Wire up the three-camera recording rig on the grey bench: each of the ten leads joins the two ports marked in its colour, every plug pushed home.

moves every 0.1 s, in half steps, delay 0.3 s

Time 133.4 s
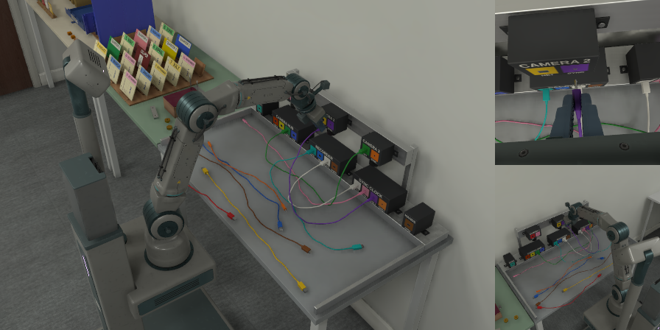C538 R554763642543586528554500416009e456705577

R513500509
R515500511
R517502510
R517502510500500498500
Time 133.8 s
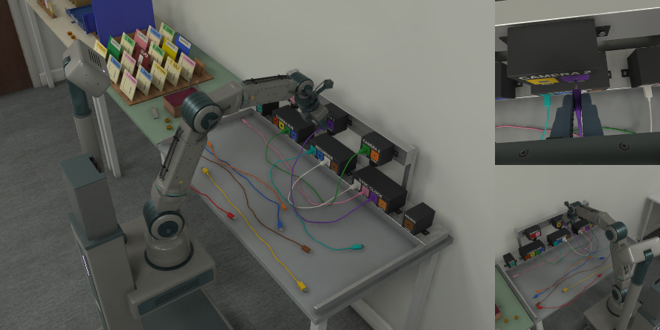C538 R556763643542586528554502416009e459707579

hold
hold
hold
R520506514
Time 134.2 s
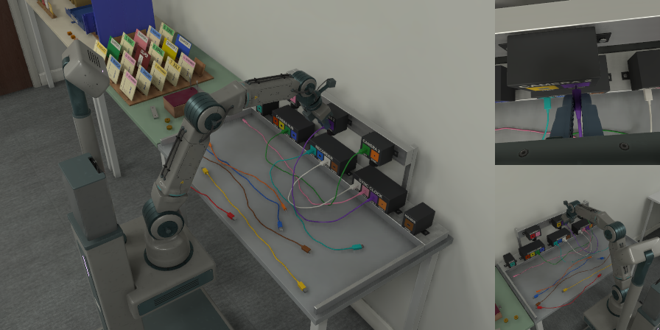C538 R558762644541587528554501416009e461708580

R528508517
R526508518
R519508512
R513504507
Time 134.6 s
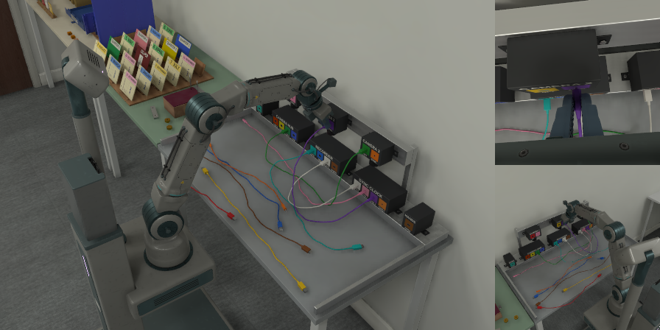C538 R559762645541587527554501416009e462708581

R504502502
R502502502
hold
R504500500
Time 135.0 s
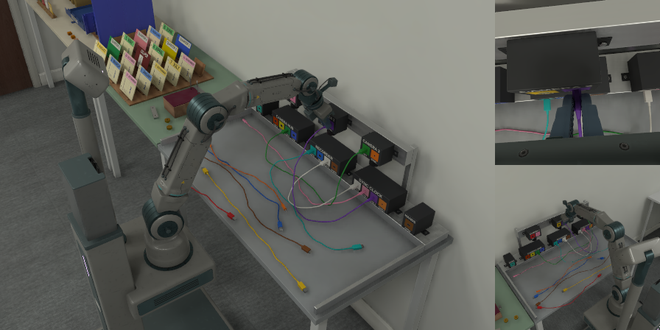C538 R559762645541587527554501416009e463709581

hold
R504500500502500498511
hold
hold
hold
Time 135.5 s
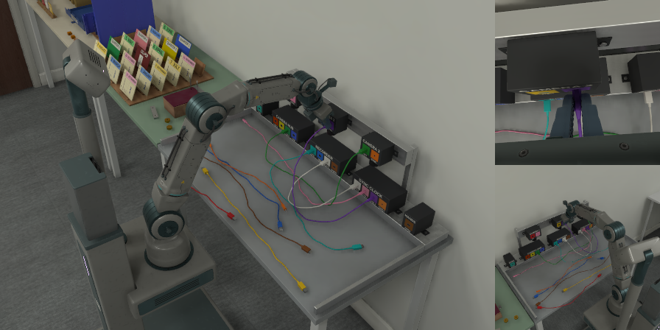C538 R559763645542586528554501416009e462708580

R498500500
R496494500
R492486497
R483472492
R471460489500500500497
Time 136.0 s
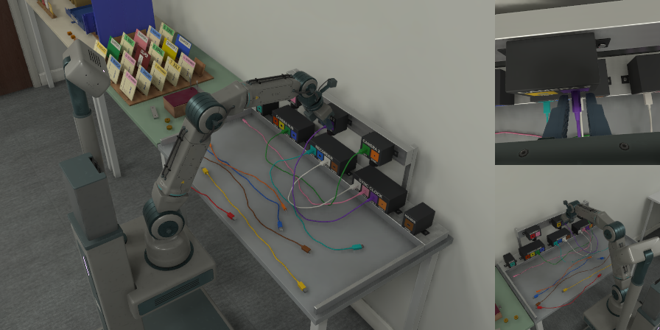C538 R560763645543586528554501416020e462708580

R449460497500494500497
R428472507500486502500
R412492521500474500500
R401510532500466500500
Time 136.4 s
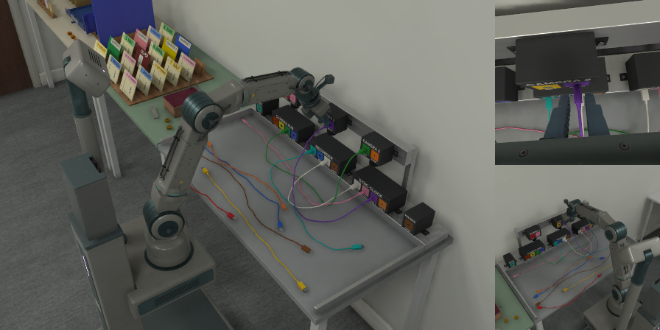C538 R556757643543586528554501416017e458706579

R397522538500464500500
R398528540498462502500
R398532540498460502500
R400536542500460500500
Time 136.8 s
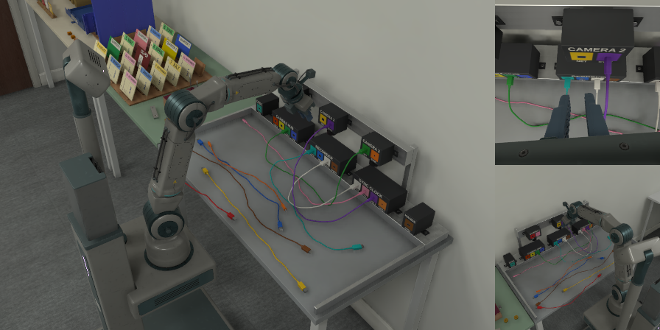C538 R539755647538586535567501426017e447702574

R400538544500462500500
R402538544500462502500
R402540544500462502500
R404542544500460500500
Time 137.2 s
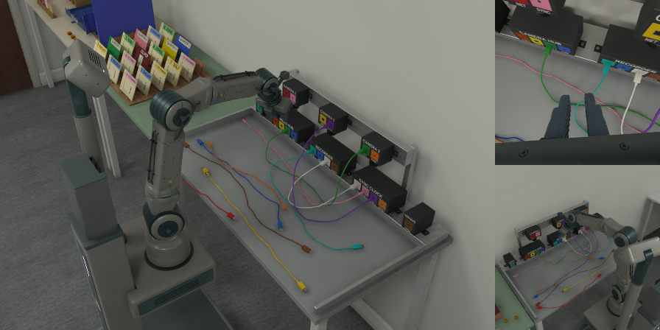C538 R520761655528586542583501444017e437700572

R404544544500460500500
R406548546500462500500
R408550543500462502500
R406552546500460502500
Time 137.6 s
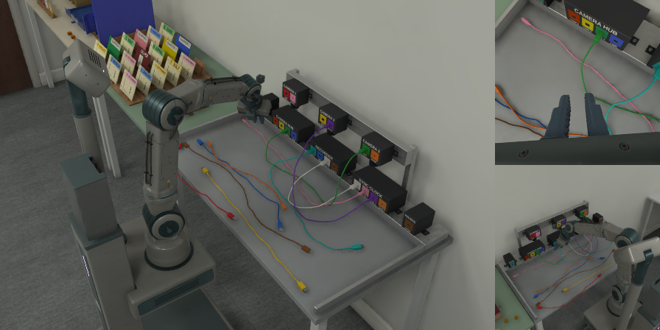C538 R497770665514586549596500472017e433699572

R410554545500460500500
R412556545500462500500
R416562545500464500500
R424566542500468500500
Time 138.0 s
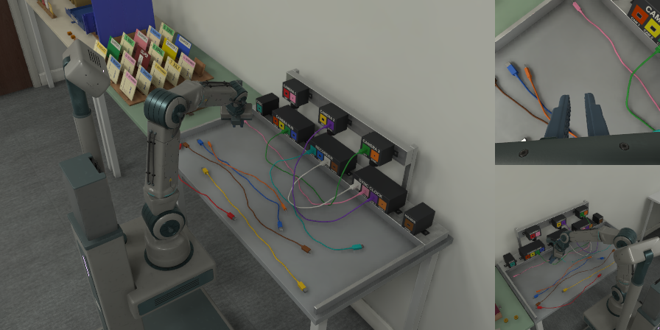C538 R478781674500586551600500500017e435700574

R437566536500476500500e548518541
R451564531500484500500
R470550523500492500500
R481536514
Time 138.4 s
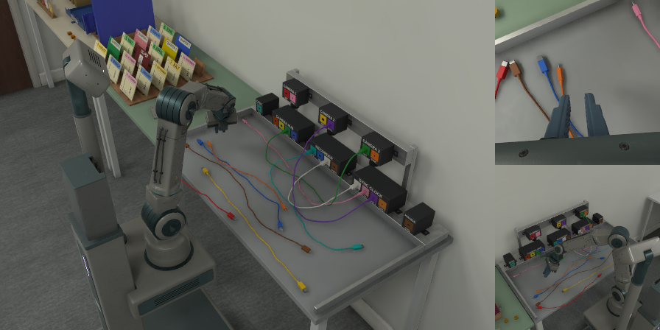C538 R462792682489586549597500523017e442702581

R493518507
R498508502
hold
hold
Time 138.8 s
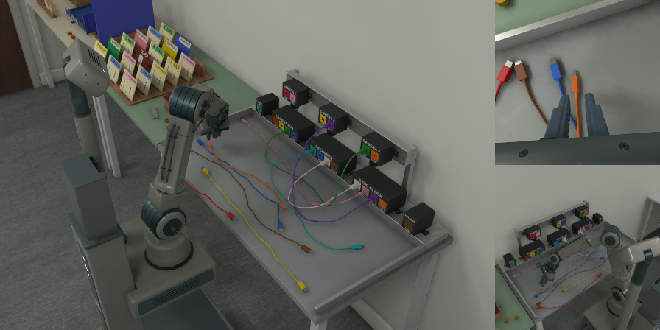C538 R453804688484587547594500533017e449705588

hold
R498508504
R495518513
R492532521500502500500
R490540525
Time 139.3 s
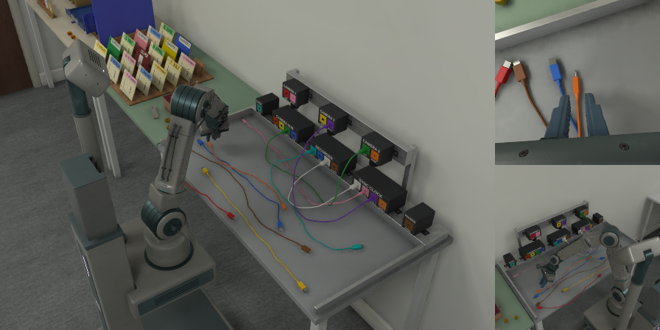C538 R452805689484587547595500533017e449706589

R492538521500502500500
R493532515
R497522508
R498514504
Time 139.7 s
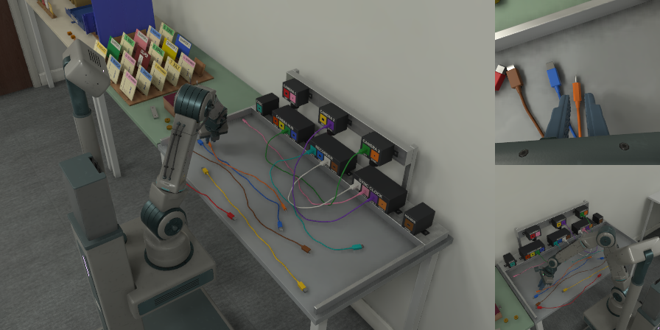C538 R451811692484587548595500532017e452708594

hold
R498502500
R500502500500500500483
hold
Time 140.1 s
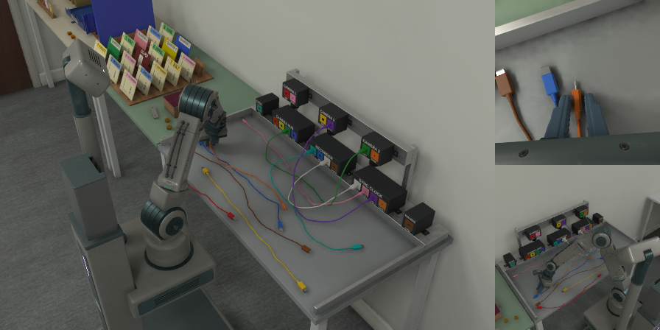C538 R450816695484586548595500531017e454710598

hold
hold
hold
hold
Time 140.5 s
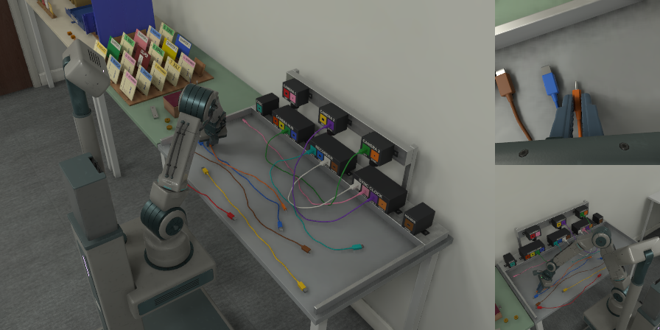C538 R450816695484586548595500531009e454710599

R502496500
R502486498500502500500
R502462496500504500500
R503438492500506500500
R507416487500510500500
R510402481500516500500
R518398474500520500500
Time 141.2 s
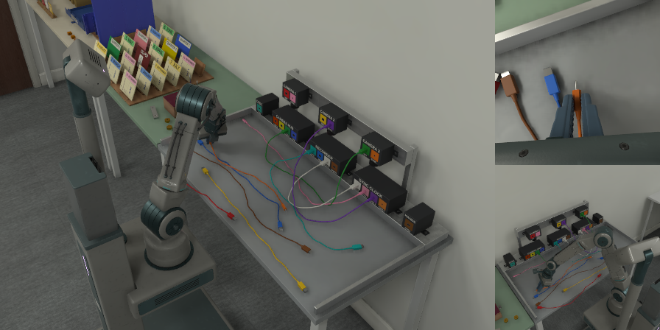C538 R450813694485586548595500530009e452709597

R527398469500522500500
R538404462500522500500
R544410455502522500500
R551416451502522500500
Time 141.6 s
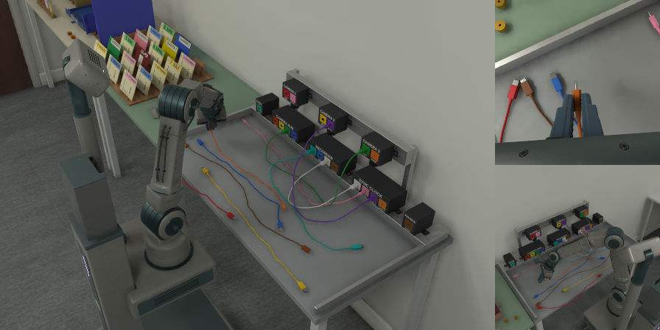C538 R452794690490586549598500520009e441703586

R555424446500522500500
R560430442500522500500
R566436439500522500500
R570442437500522500500
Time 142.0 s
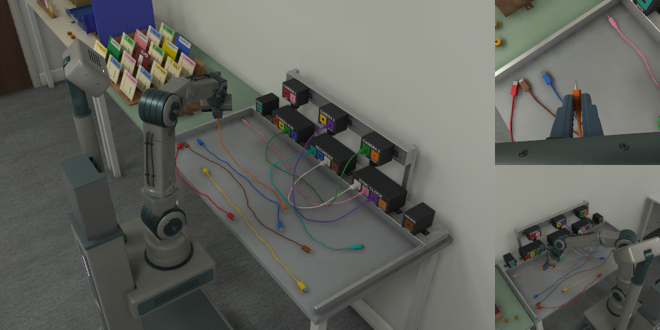C538 R462773680499586551600500502009e430699574

R574450436500522500500
R576454434500522500500
R578460432500522500500
R578464432500522500500
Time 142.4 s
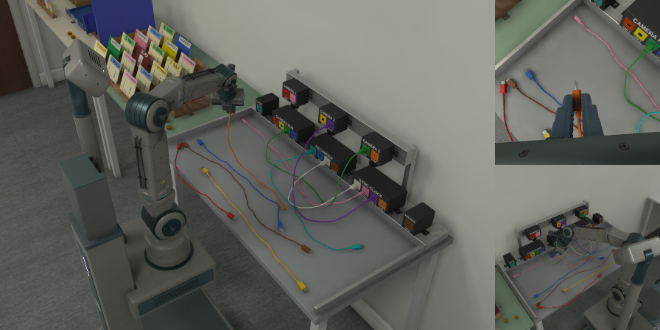C538 R476760667507586551599500486009e422698567

R580468432500524500500
R582472432500524500500
R584476431500522498500
R586480431500522498500
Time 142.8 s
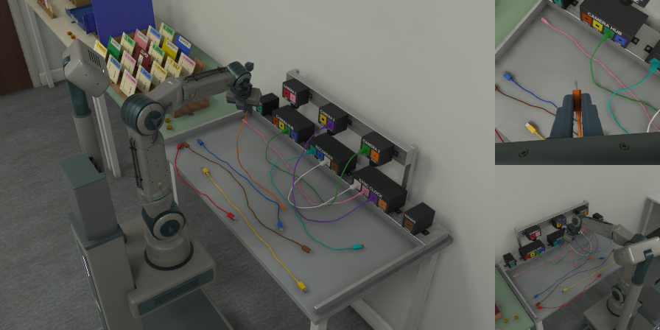C538 R492752653515586550596500471009e420698564

R586484431500522500500
R586488431502524500500
R586490431502524500500
R586494431500522498500
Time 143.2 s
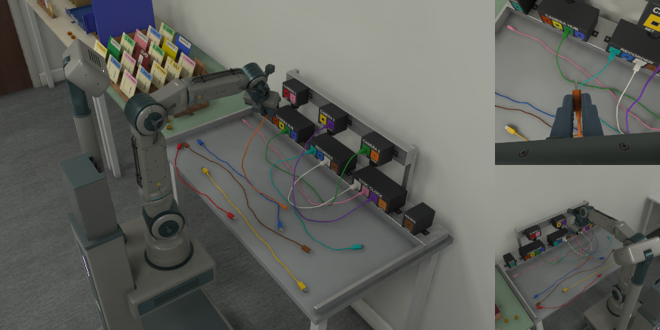C538 R510747639523585547590500456009e422698564

R588496433500522498500
R588502433500522498500
R588504435500522500500
R590508435500522500500
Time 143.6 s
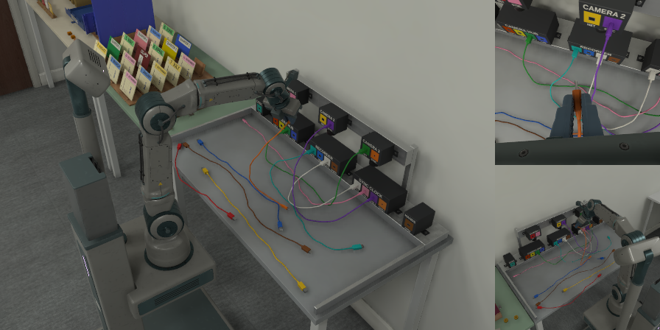C538 R526745627530585544582500443009e428698566

R590512437500524498500
R590518439500524498500
R589522443500522498500
R591528447500520498500
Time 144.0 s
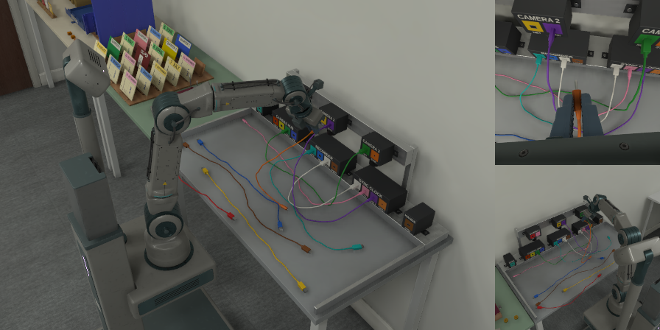C538 R547746611537585538571501430009e439700567

R588534451500518498500
R582540460500514500500
R573546469500508500500
R560544480
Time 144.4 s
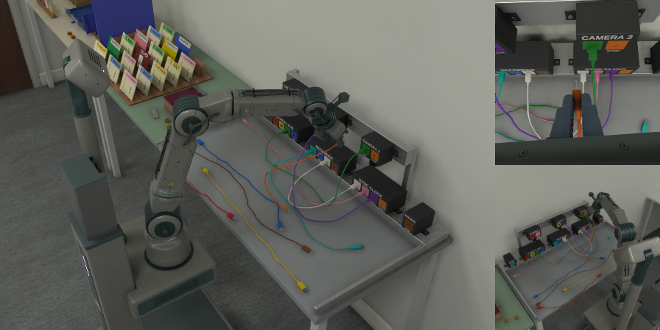C538 R566751600543585532559500420009e452703568

R545538491500502498500
R530524501
R519514504
R508506503
